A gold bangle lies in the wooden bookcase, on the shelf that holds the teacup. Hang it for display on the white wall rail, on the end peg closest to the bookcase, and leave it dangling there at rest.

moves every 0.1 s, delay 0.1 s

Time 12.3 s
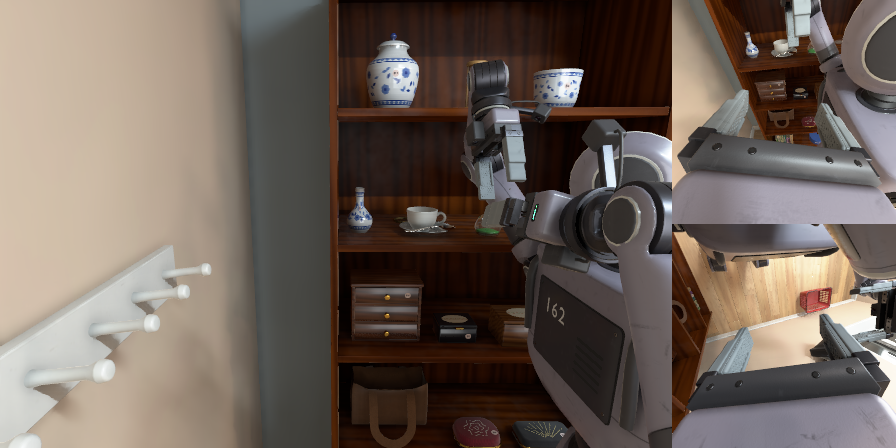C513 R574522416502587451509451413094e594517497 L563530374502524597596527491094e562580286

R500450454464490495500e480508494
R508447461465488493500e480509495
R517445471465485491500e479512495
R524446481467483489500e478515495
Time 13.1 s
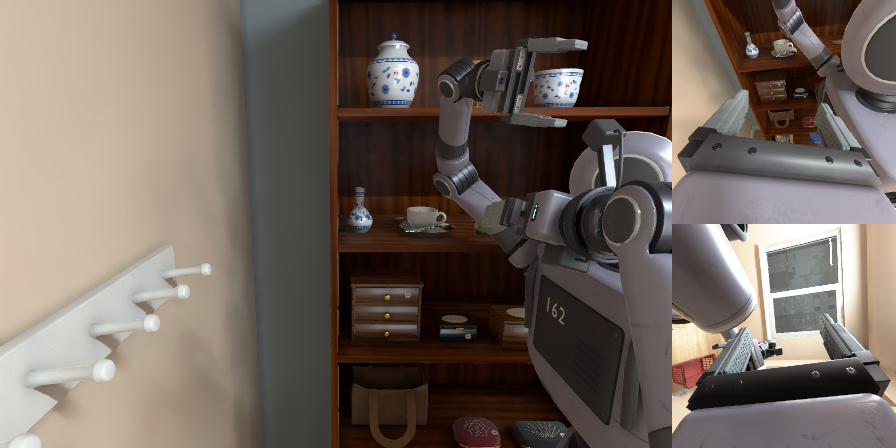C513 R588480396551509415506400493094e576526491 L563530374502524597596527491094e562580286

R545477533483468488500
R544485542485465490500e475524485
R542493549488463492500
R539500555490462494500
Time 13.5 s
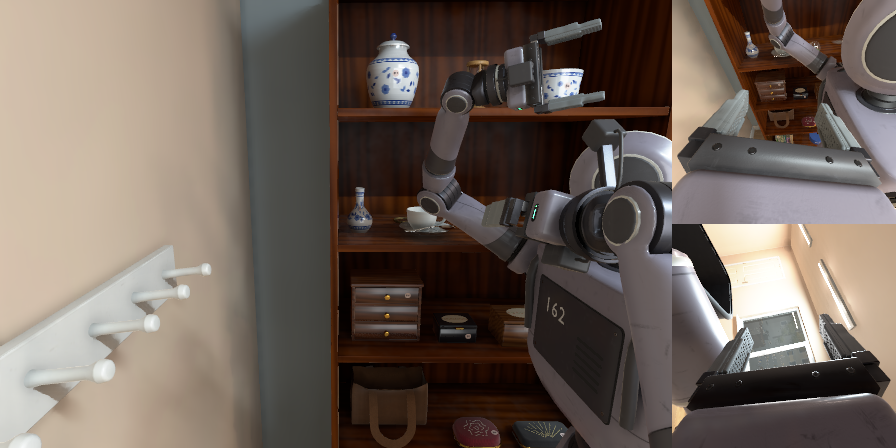C513 R606472410583481448487402515094e565536486 L563530374502524597596527491094e562580286

R534508560492462497500e481524480
R530516563494462500500e484523481
R527525565495462503500e485523481
R523532565495463505500e486523480
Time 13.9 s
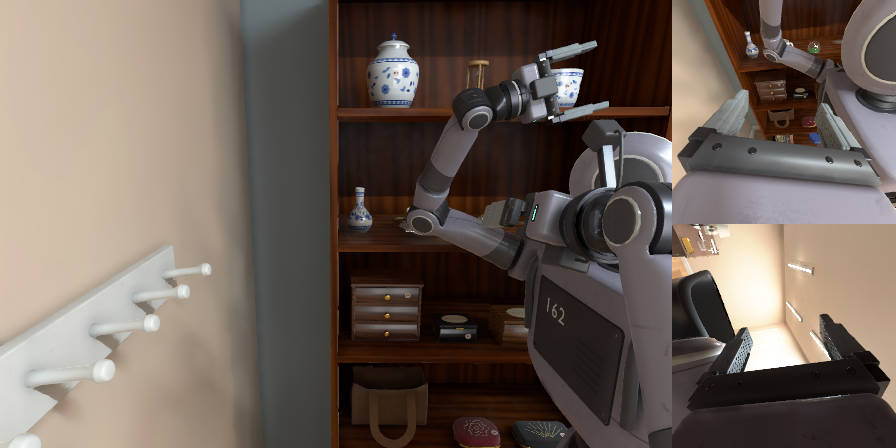C513 R619476435597475499476404515094e557546479 L563530374502524597596527491094e562580286

R518540564495464507500e488523480
R515547563495464510500e490521480
R511551561495465512500e492518480
R507554560494467514500e494515481
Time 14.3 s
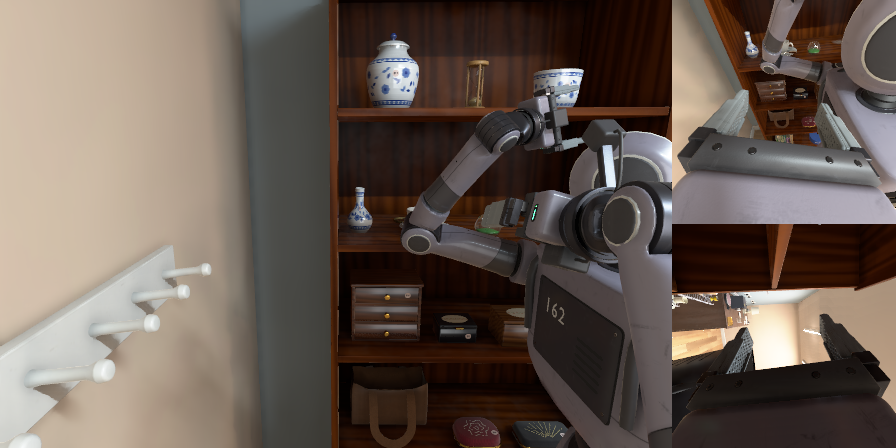C513 R627493461587487548480402510094e552556471 L563530374502524597596527491094e562580286

R503554561494468516500e496511482
R500551563493469517500e497505483
R497546564492470518500e500494486
R493541566490471519500e503483489
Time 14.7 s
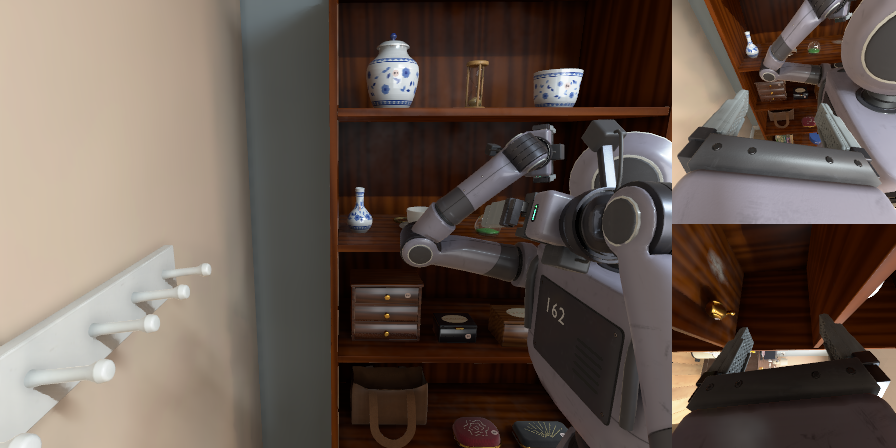C513 R628514486559509581497401513094e550561464 L563530374502524597596527491094e562580286

R489535566490473520500e505475494
R485530565490475521500e508469499
R480527564489477522500e510467504
R474526564489478523500e512468509
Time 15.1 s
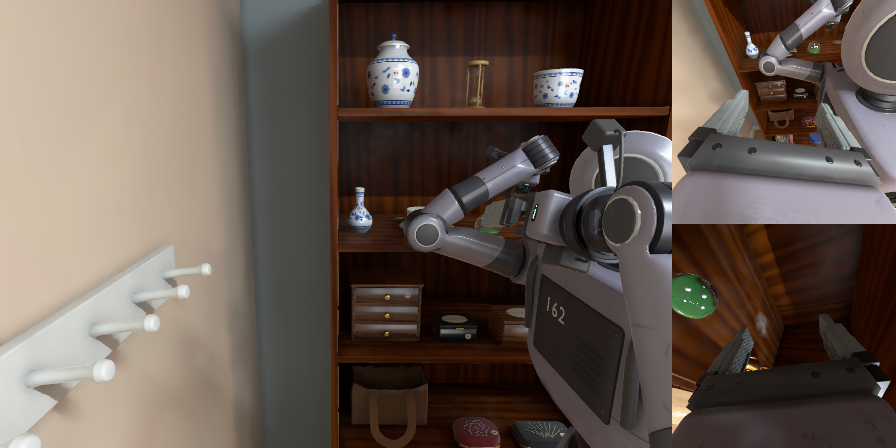C513 R623528514520533592517406530094e551552462 L563530374502524597596527491094e562580286

R468524561488481523500e512473514
R462523558487483524500
R456523554485485524500
R451523549483487525500
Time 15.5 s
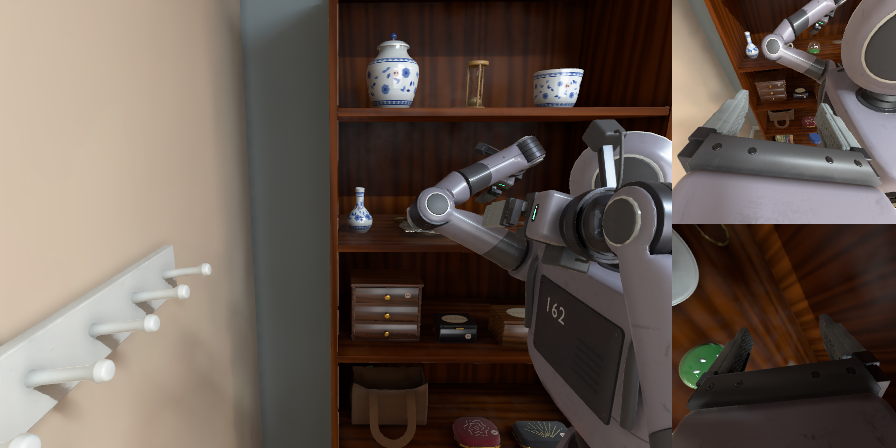C513 R609538539483550585536423552094e556541467 L563530374502524597596527491094e562580286

R446522544482488525500
R442522540480489525500
R439522534478491524500
R438522528478492522500
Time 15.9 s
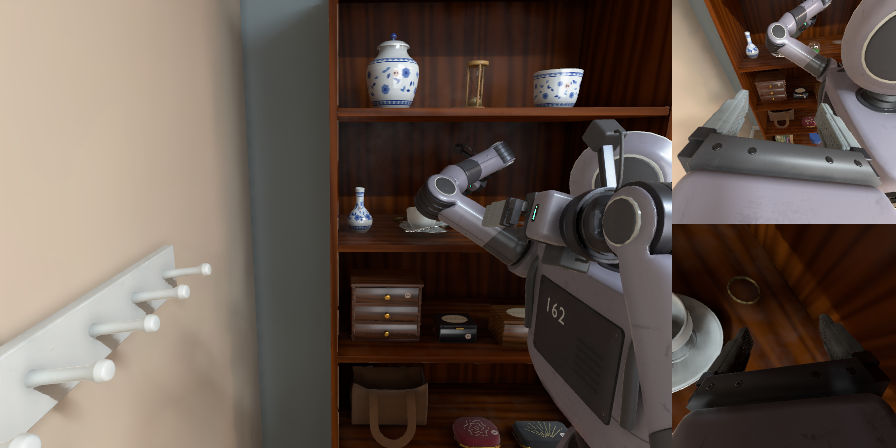C513 R586548557451559564547456576094e561535474 L563530374502524597596527491094e562580286

R443521520480493518500
R450521513482495515500
R463517507487497511500
R476512503491498507500
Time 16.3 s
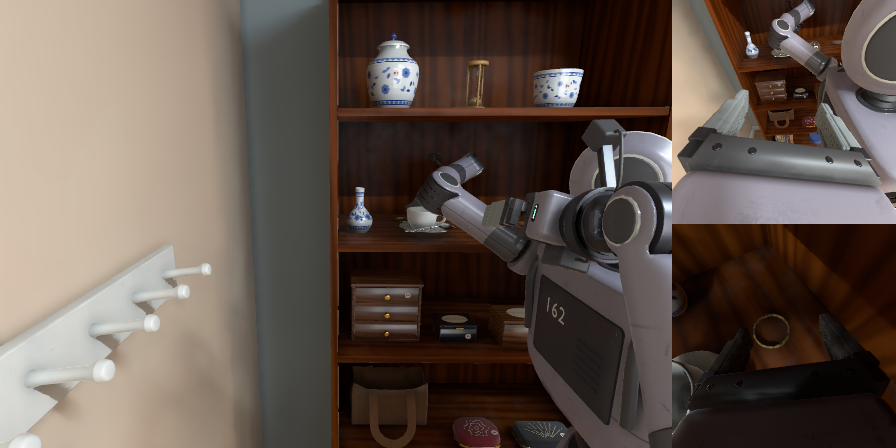C513 R563557565432560542546490588094e564534480 L563530374502524597596527491094e562580286

R488507501495498504500
hold
R499500500
R500499500
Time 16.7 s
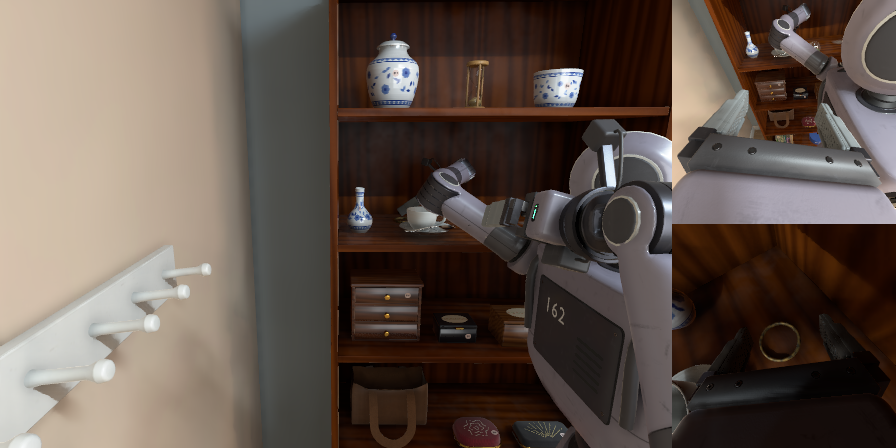C513 R559560566428559537545498589094e564534481 L563530374502524597596527491094e562580286

hold
R499501500
R498502498500501501500
R496503497
R496503497499501500500
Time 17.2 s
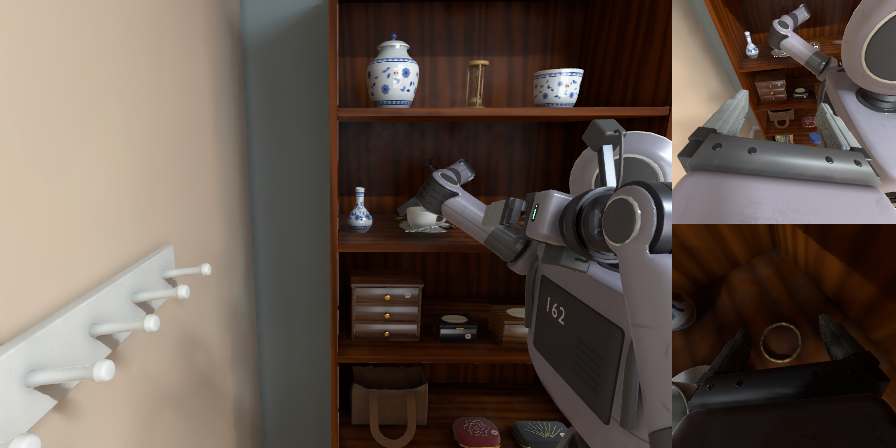C513 R558560565428559538545498589094e564534481 L563530374502524597596527491094e562580286

R496504497
R496504497
R496503497499500501500
R497503497
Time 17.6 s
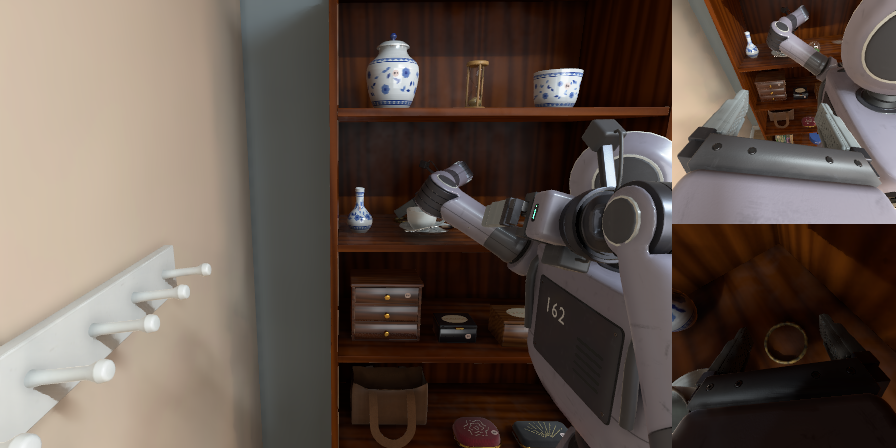C513 R556562564429559538546499589094e562535479 L563530374502524597596527491094e562580286

R498504498
R499505499
R500506500
R500506500500501500500
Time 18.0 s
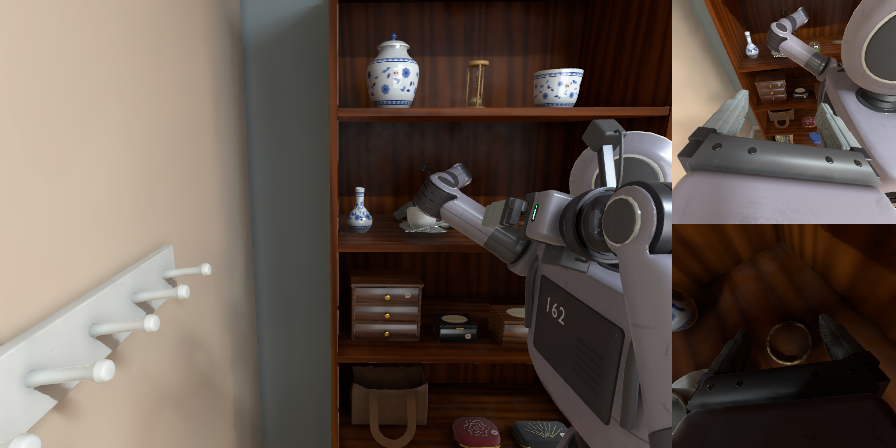C513 R556564563428559537546500589094e562536478 L563530374502524597596527491094e562580286

R500505500
R500505500
R500505500
R500505501
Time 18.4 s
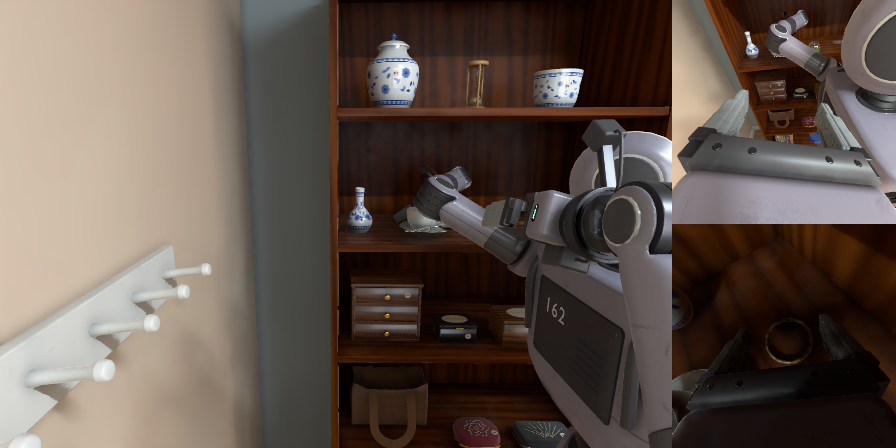C513 R556566563429559538547500588094e561537478 L563530374502524597596527491094e562580286

R500505500
R500505500
R500500500
hold
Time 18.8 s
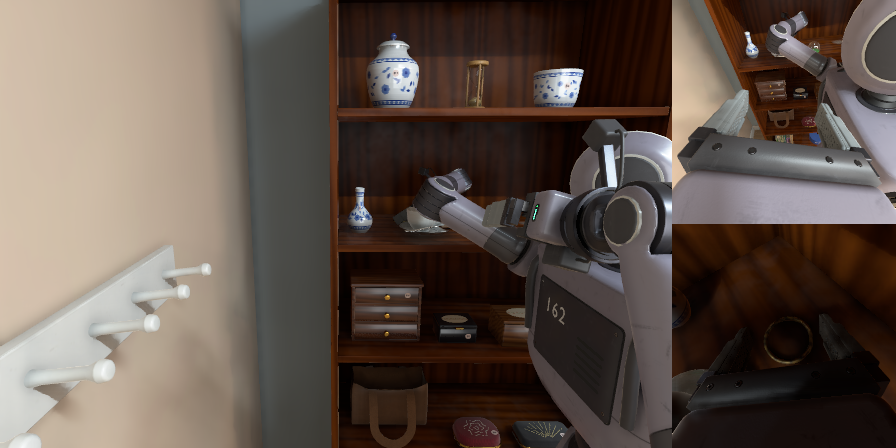C513 R556567563428558538547500588093e561537478 L564530374502524597596527491094e562580286

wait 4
R500500500500500500460
R500500500500500500460
R500500500500500500460
hold
hold
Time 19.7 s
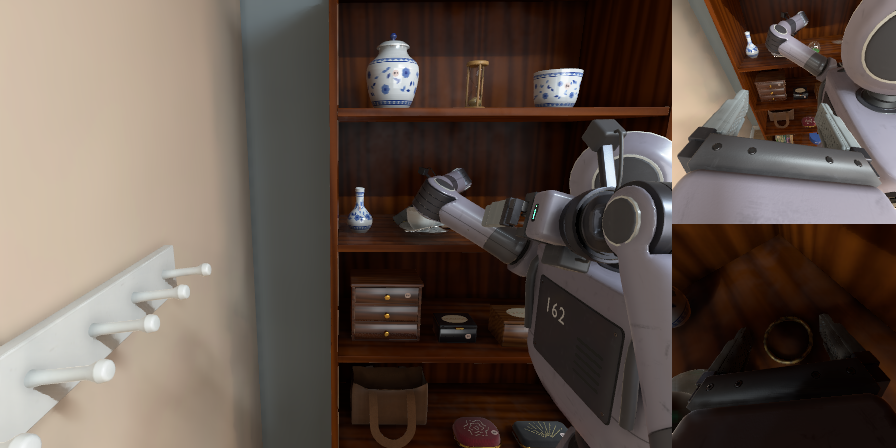C513 R556567563429559538547500588094e561537478 L563530374502524597596527491094e562580286

R500500500500500500460
R500500500500500500490
R500500500500500500490
R500500500500500500490
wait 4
R501493499500499500500
R505485498
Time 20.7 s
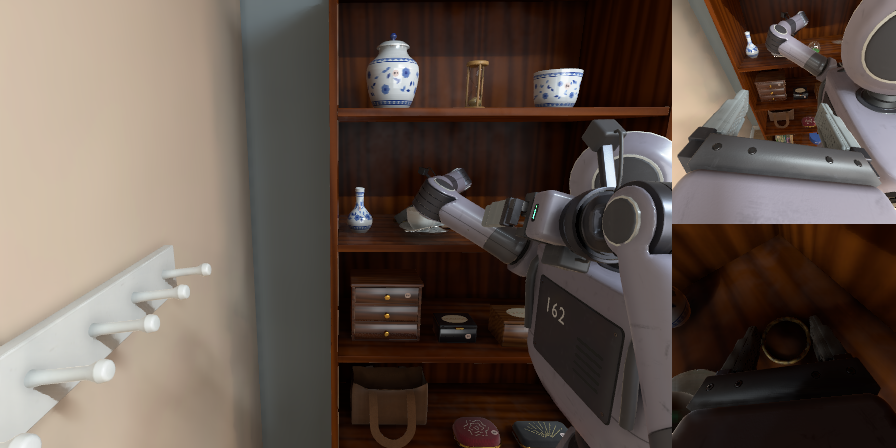C513 R556567563429559538547500588069e561537478 L563530374502524597596527491094e562580286

R516476498503500499500
R530471497506500498500
R545472493509502495500
R554477488512504492500e509484492
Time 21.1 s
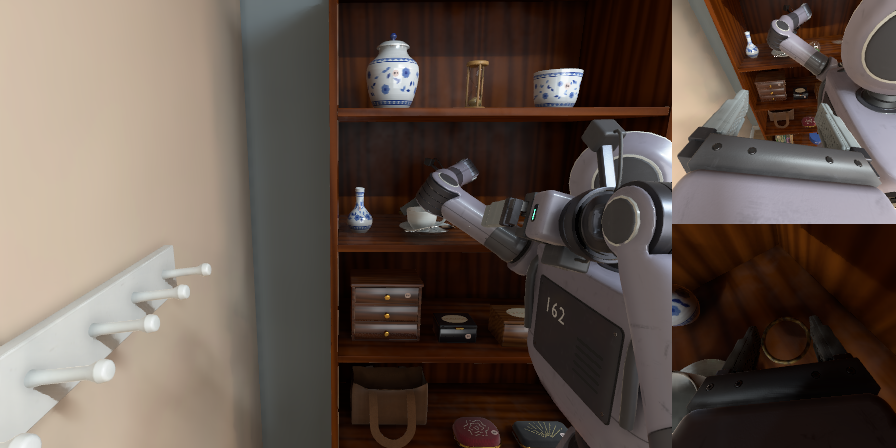C513 R562558562429558540546495589069e563533479 L563530374502524597596527491094e562580286

R554481480513506490500e507483482
R551483473513508488500e501490477
R545484466513509487500e493501473
R538485460512511487500e487510470
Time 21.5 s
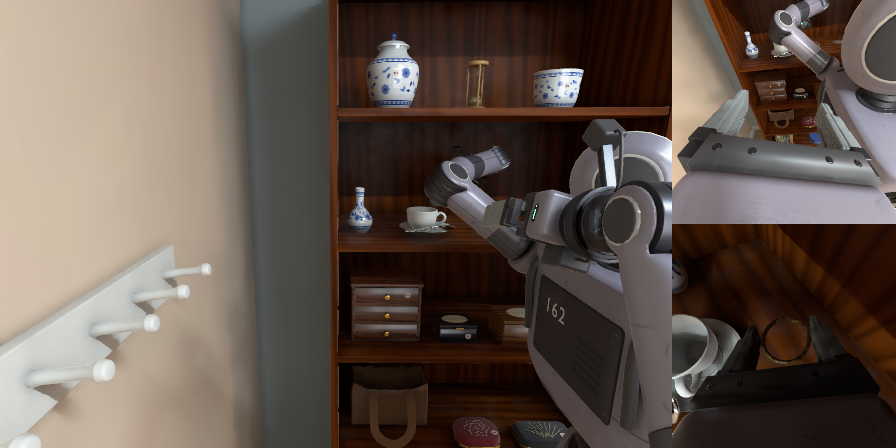C513 R584549554441559556551474582069e566528473 L563530374502524597596527491094e562580286

R528485455511512488500
R520485451511513489500
R509487449511514490500
R498489449510514492500e478550461
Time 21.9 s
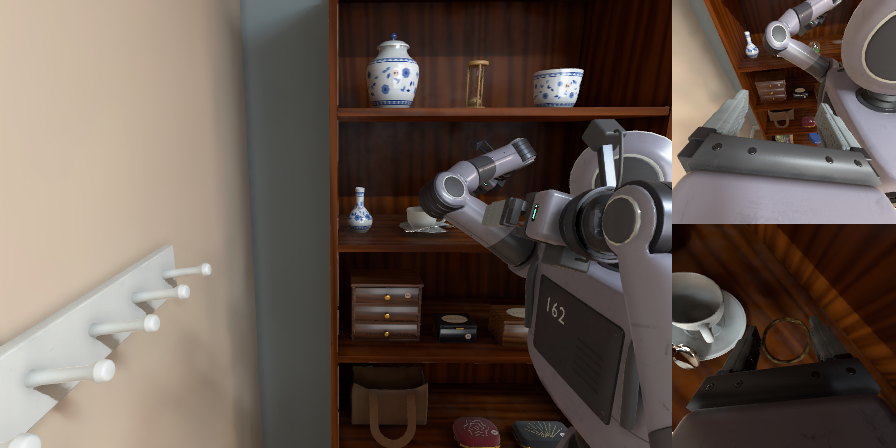C513 R597543536462556574557451566069e559534458 L563530374502524597596527491094e562580286

R486491451510513495500e480562465
R477494454511511497500e484570473
R469498458511509499500e491572480
R463501463511507501500e495573495
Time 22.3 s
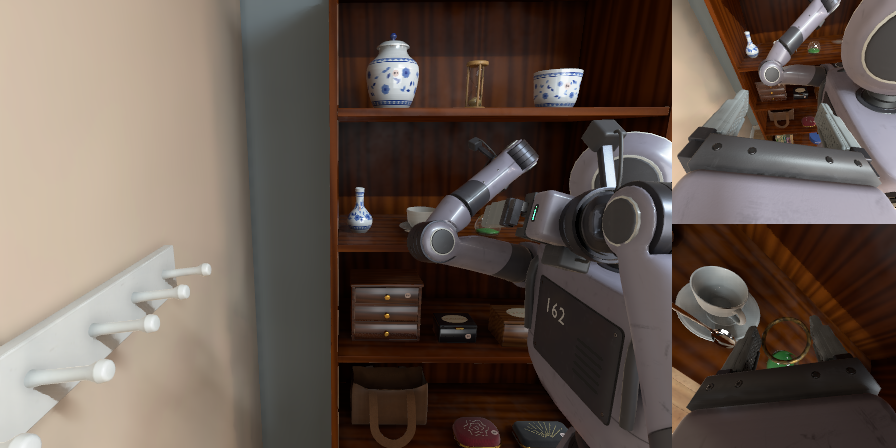C513 R593538516482546587563437546069e551558444 L563530374502524597596527491094e562580286

R458505467511504503500e501572499
R455509470511500504500e509565496
R452511471511496505500
R451513472511493505500
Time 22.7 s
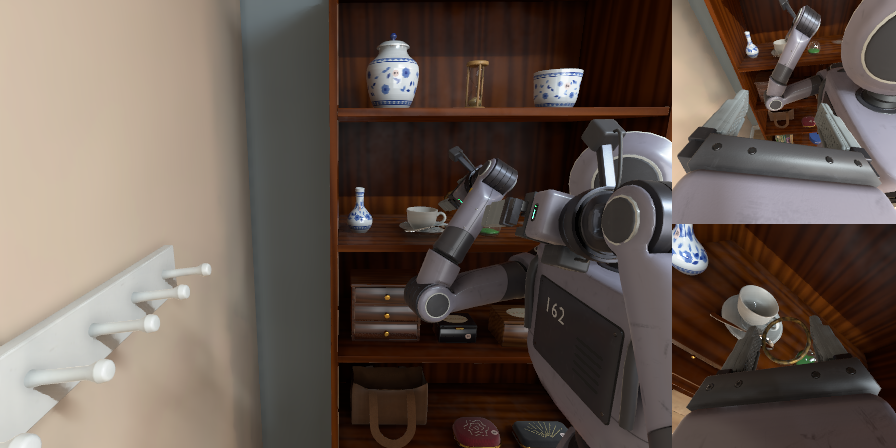C513 R576540501487530594568433531069e551587441 L563530374502524597596527491094e562580286

R449514472511490505500
R448514471510488505500
R447513468509485505500e521536499
R446512466508483504500e519530500
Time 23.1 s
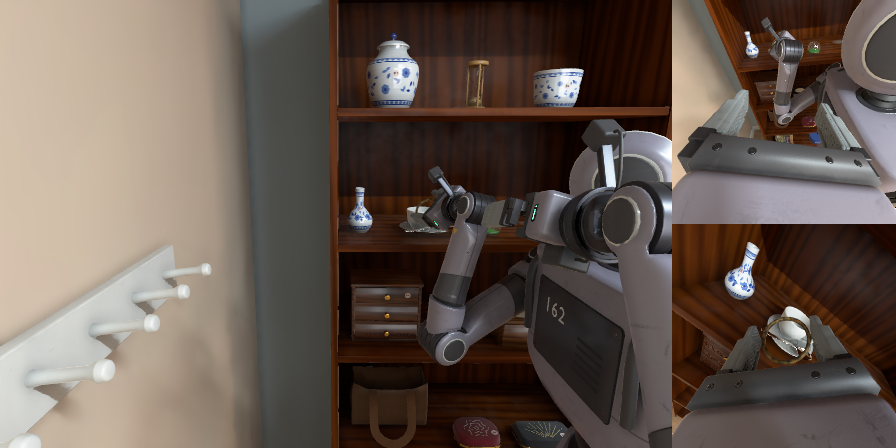C513 R556545490474513596569433528069e560609439 L563530374502524597596527491094e562580285

R446511465507481504500e518524500
R446509463507479504500e516520500
R448508461506477504500e510515508
R450506460506477503500e504510515
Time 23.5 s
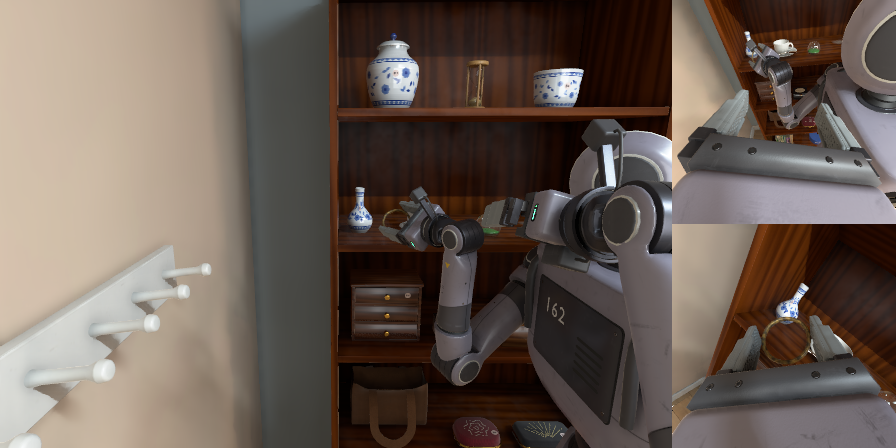C513 R533549476450501587564433538069e567619439 L563530374502524597596527491094e562580286

R451505459506477503500e504508513
R452504458506477503500e505508507
R454503457506477504500e504507506
R455503456507477505500
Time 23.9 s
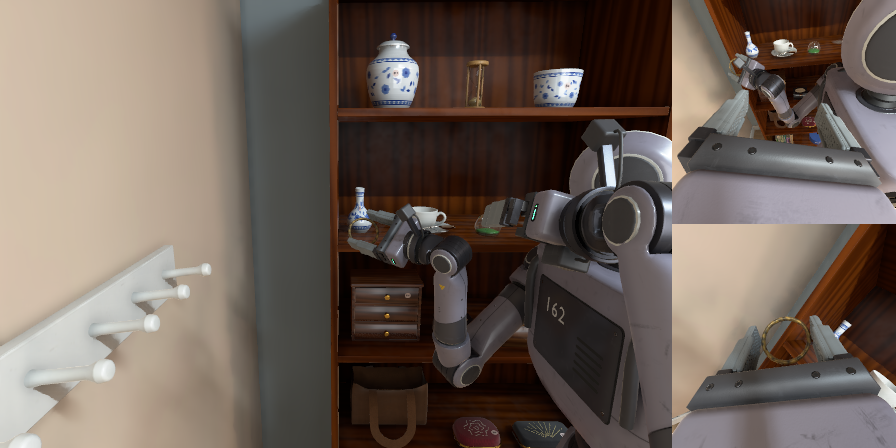C513 R513551459426491566553432551069e569623443 L563530374502524597596527491094e562580285

R456502456507477505500
R458502456507477506500
R460501457506477507500
R461502458507478507500
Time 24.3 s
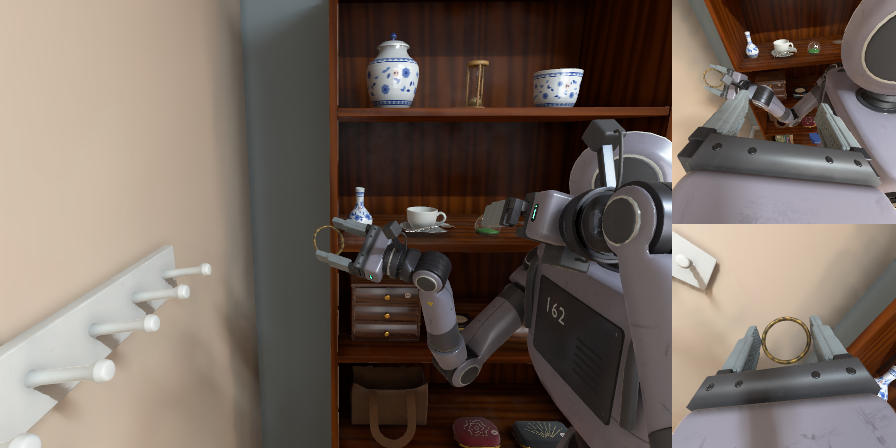C513 R494551441410480538541430559069e569624447 L563530374502524597596527491094e562580286

R462501460507478507500
R463502462507479508500
R464502466506480508500
R464503469506481508500
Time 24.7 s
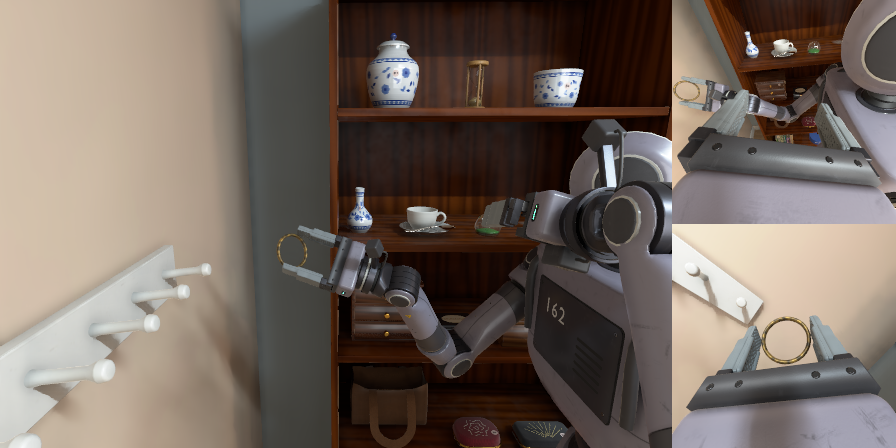C513 R478552425406468508530428562069e567623453 L563530374502524597596527491094e562580286

R464503473506482507500
R464504477506484506500
R469504483505487504500
R475504487504490503500
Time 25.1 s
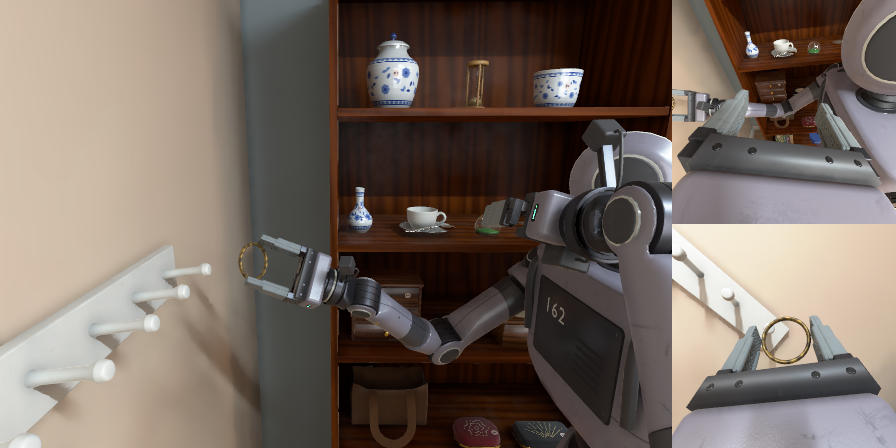C513 R463553413411459482522425562069e562616456 L563530374502524597596527491094e562580286

R482503492502493502500
R489503495501495501500
R495501498
hold
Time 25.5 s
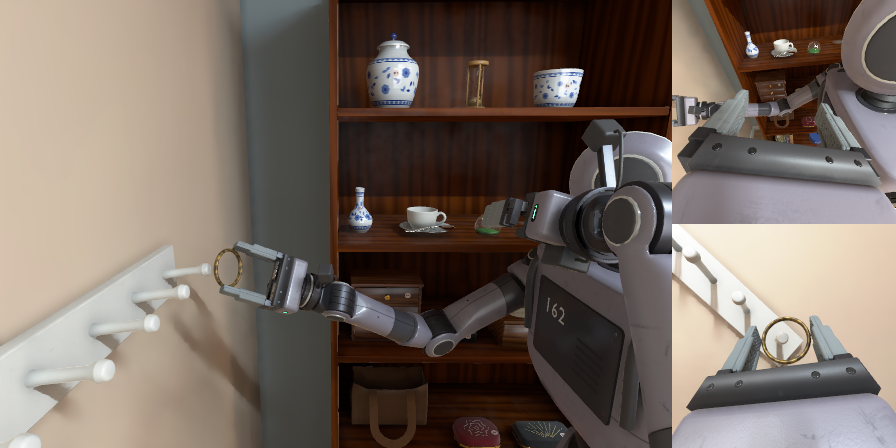C513 R455554409415457471517423562069e559611455 L563530374502524597596527491094e562580286

hold
hold
R496499500
R490498499
R482500498
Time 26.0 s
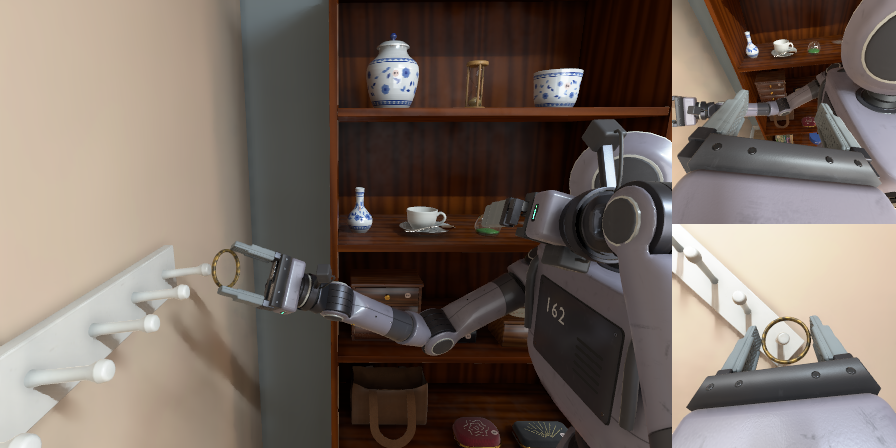C513 R454554409415457470517423562069e558611455 L563530374502524597596527491094e562580286

R476503499
R474507501
R475508501
R479509499
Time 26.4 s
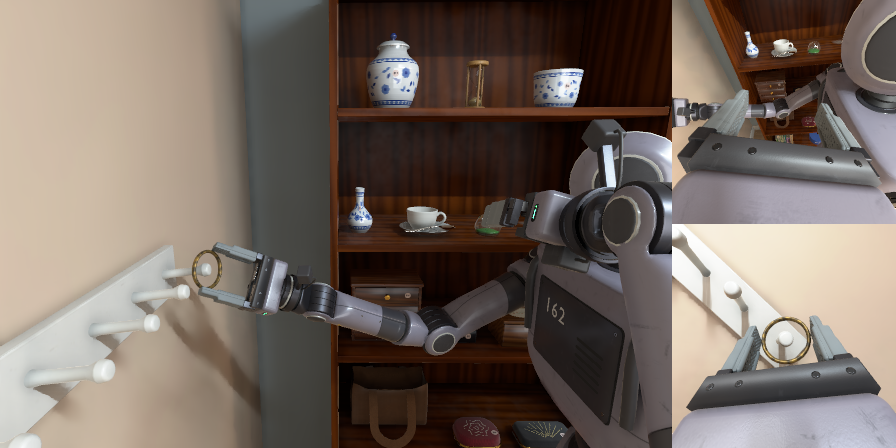C513 R445555410415457470517423562069e556605446 L563530374502524597596527491094e562580286

R485509498
R491508499
R495507501
R497505501
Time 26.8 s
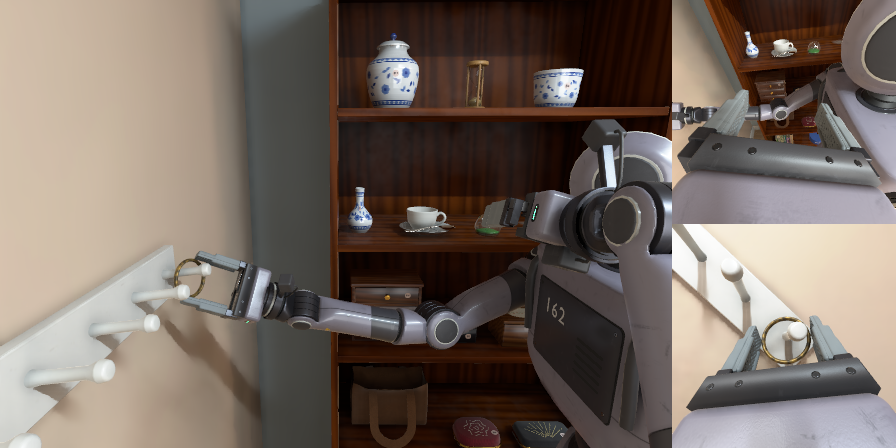C513 R438559409415457470517423562069e555597438 L563530374502524597596527491094e562580286

R499503500
R500501500
hold
hold
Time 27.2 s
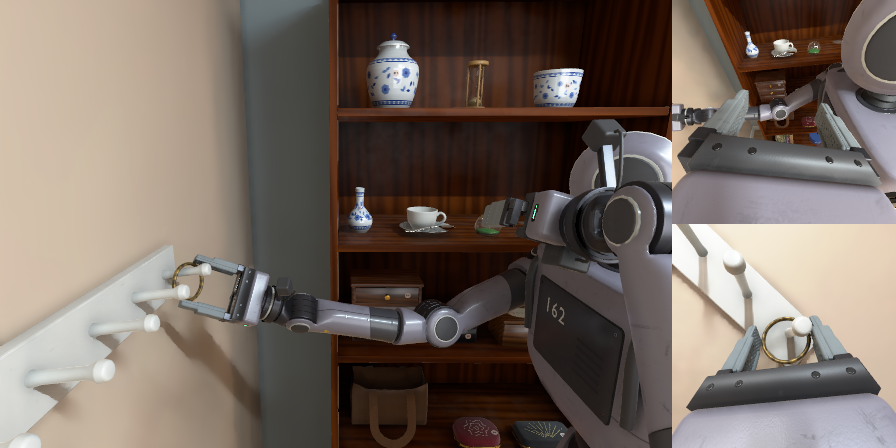C513 R438560409415457470517423562069e555596438 L563530374502524597596527491094e562580286

hold
R500500500500500500517
hold
hold
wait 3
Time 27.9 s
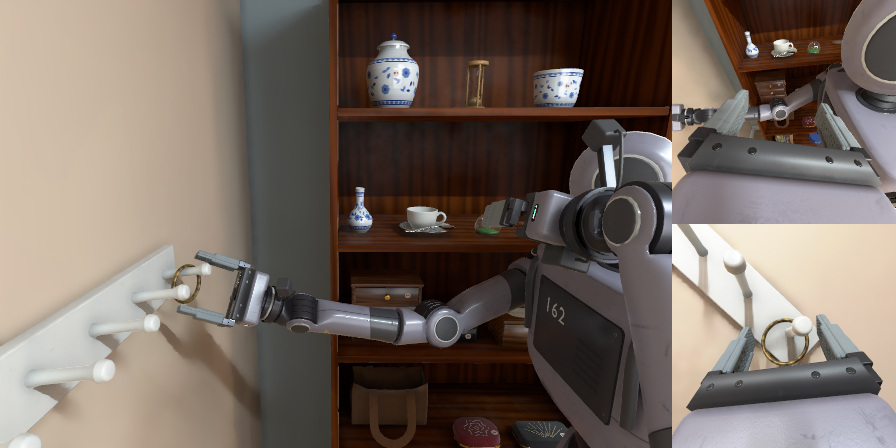C513 R438560409415457470517423562086e555597438 L563530374502524597596527491094e562580286

R502500501
R507500502
R516501503
R527501503
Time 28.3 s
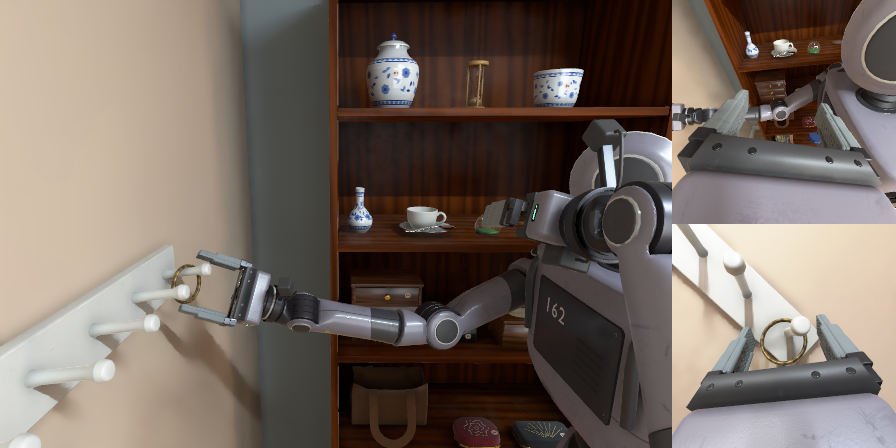C513 R439560410415457470517423562086e555599439 L563530374502524597596527491094e562580286

R537502504
R544503504
R544504503e515527540
R540503502e515521530
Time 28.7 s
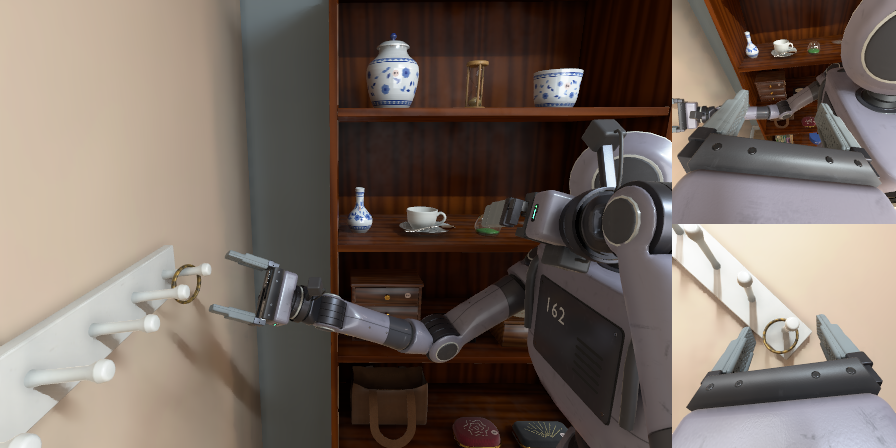C513 R453561411415457470517423562086e560614454 L563530374502524597596527491094e562580286

R531501502e512515521
R520500503e507509513
R510499502
hold
